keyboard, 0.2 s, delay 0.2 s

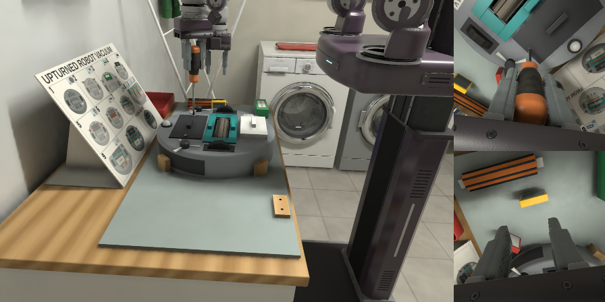R -29 265 1130, 0 100 0, 100 0 -5, 46. L -87 200 912, -1 100 0, -85 -1 -52, 30. Base. Camera 436, 1 46 89, 100 -3 0

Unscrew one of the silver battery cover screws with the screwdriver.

L> a1 w1 q26 x10
